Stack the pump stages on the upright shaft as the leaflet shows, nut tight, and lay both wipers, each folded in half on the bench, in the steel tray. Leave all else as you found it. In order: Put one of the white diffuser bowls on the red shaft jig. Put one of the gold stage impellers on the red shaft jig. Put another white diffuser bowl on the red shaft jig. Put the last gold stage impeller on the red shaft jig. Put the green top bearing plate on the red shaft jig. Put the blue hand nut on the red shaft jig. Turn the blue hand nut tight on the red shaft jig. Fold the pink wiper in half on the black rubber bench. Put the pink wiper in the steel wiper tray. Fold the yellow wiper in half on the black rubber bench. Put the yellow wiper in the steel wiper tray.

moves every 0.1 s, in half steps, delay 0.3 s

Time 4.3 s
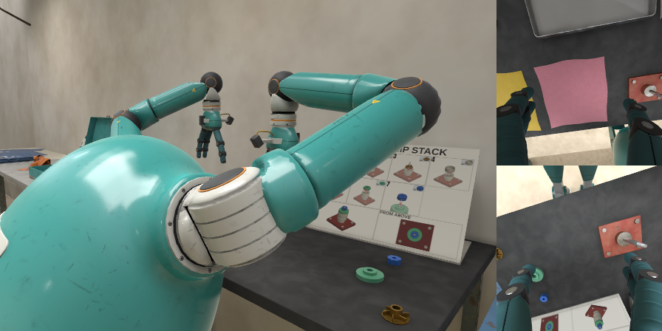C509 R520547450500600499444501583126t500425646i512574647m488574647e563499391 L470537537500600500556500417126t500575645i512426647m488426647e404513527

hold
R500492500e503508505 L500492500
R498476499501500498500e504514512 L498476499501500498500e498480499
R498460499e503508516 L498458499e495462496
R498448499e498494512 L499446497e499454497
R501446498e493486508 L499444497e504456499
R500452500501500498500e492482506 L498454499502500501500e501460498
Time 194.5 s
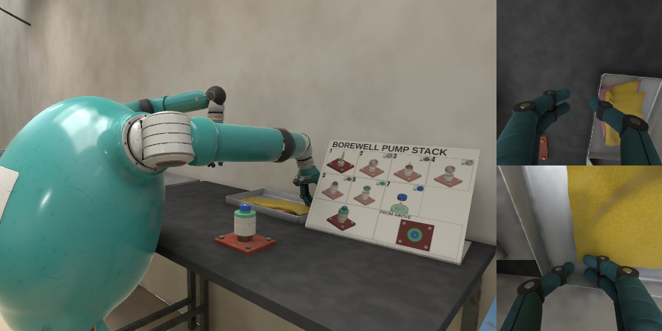C509 R563584559531595506430518569012t500485646i512514646m488514647e520523486 L471546564500600500569500573027t500523646i512479647m488479647e402502589

R500468500i500498500 L560520528515556492500t500497499i500502499m500502499
R493468496499500502500i500496498 L566522530520560492500t500489496i500508497m500508497
R484470493499500504500i500495498 L567524533521562492500t500497499i500503499m500502499
R469480486498502508500e514482482 L567524533521562494500t500493497i500506498m500506498
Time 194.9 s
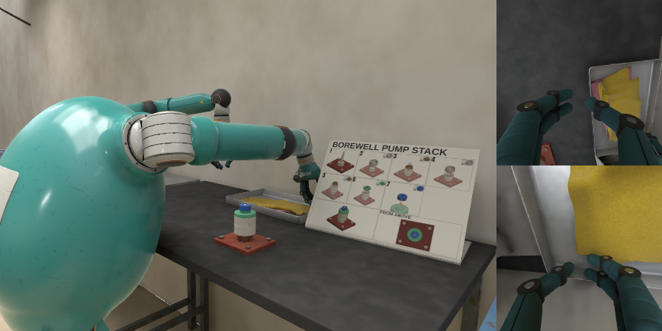C509 R563578559531595506430519569015t500485646i512518648m488514647e521521485 L483549570507599508590490543016t500517645i512484646m488484646e407504587

R455492477496502511500 L567522533523562495500t500504502i500498502m500498502
R446500472496500513500 L567522533525560495500t500499500i500500501m500500501
R444504471495500515500 L568524531526560498500t500505503i500497502m500497502
R444502473495500515500 L568522531529560501500
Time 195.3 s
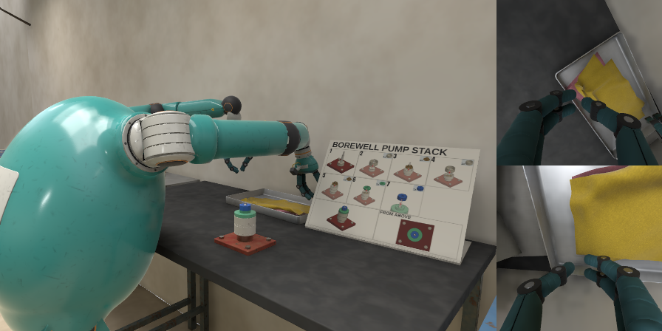C509 R557574556526596505430516569013t500484646i512515647m488514647e524518481 L496554576515597517599484503006t500511643i512488645m488488645e415506583

R445502474495500515500 L567522533529558501500t500503501
R444502471493500515500 L567526533529556501500
R446502472493500515500 L565532534528552503500
R449502475496500513500 L556542533522540503500
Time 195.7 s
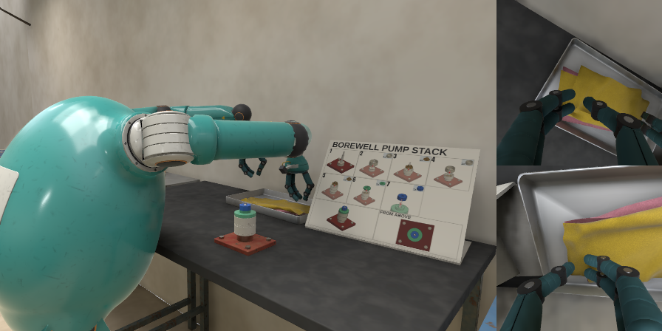C509 R544575550516599501428511569013t500484646i512515647m488514647e528519475 L510559583525593527590489458012t500515646i512486647m488486647e422508578

R457502477496500513500 L543550529515524501500
R465502484497500510500 L530550524509510499500
R476502490498500508500e504496493 L519542519
R487500494e501494496 L510526509
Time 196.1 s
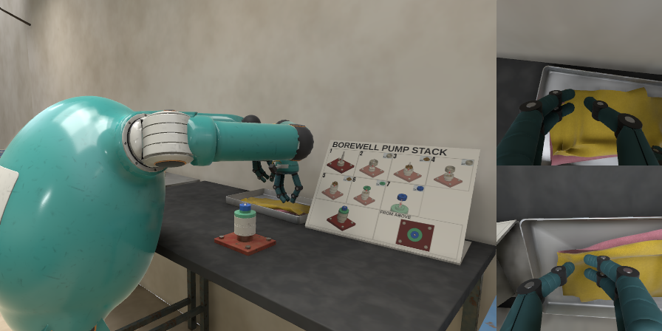C509 R532575544506600497427506568013t500484646i512515647m488514647e530520471 L523569591532589534573500432013t500516645i512486647m488486647e429513573

L503510503500500500500
hold
hold
hold
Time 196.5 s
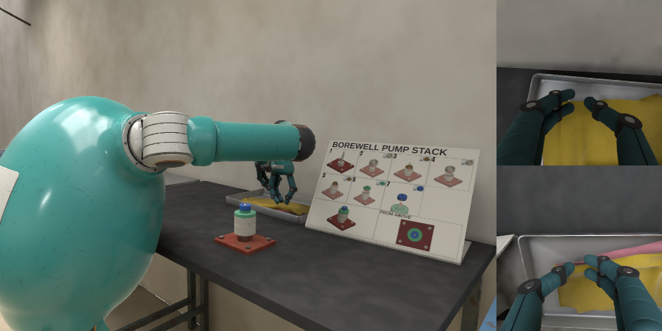C509 R530575543504600497427505568013t500484646i512515647m488514647e531520470 L525573593532588535573500432013t500516645i512486647m488486647e432517570

R500500500
hold
L500498500
hold
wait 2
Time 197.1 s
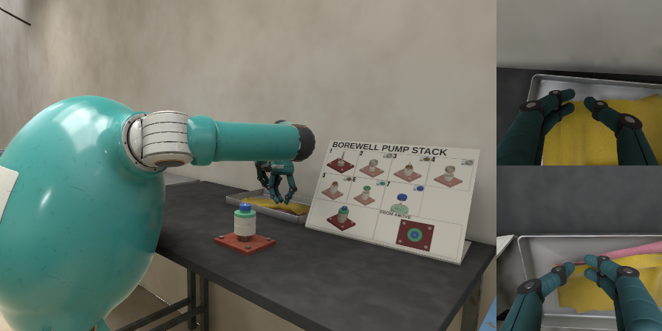C509 R530576543504600496427505568013t500484646i512515647m488514647e531520470 L525573593532588535573500432013t500516645i512486647m488486647e432517570

R492514506 L504518499
R484528510 L508534496
R484536510 L506542496
R489532507 L505534497
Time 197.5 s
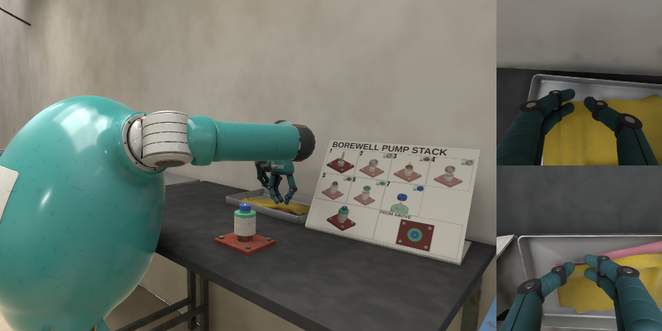C509 R529578543504600496427505568013t500484646i512515647m488514647e530521470 L526575593532588534573500432013t500516645i512486647m488486647e432517569

R495526503 L502528501
R500518500 L500518500
R500510500 L500510500
hold
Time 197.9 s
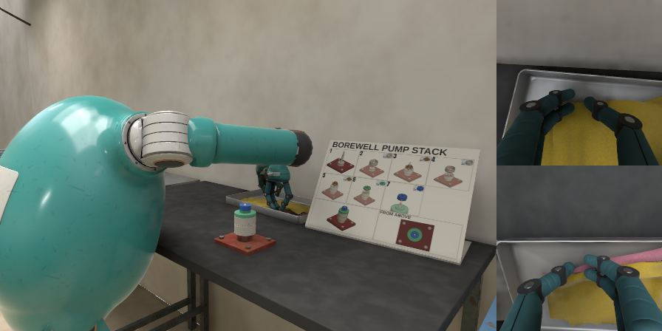C509 R527583544504600496427505568013t500484646i512515647m488514647e529524472 L526582593532588534573500432013t500516645i512486647m488486647e434522568

hold
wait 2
R500502500 Lm500499500
hold
R500502500
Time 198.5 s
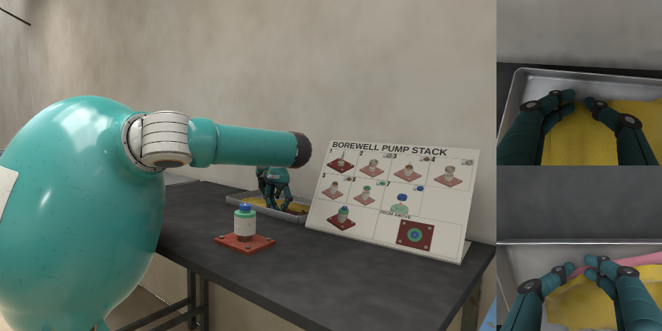C509 R527585544504600497427505568013t500484646i512515647m488514646e529525472 L526583593532588535573500432013t500516645i512486647m488486646e434522567

Rm500501500 Lm500498501
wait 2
R502502501 L492504504
L487504508
Rm500501501 L482504511
L481504513
L482504511
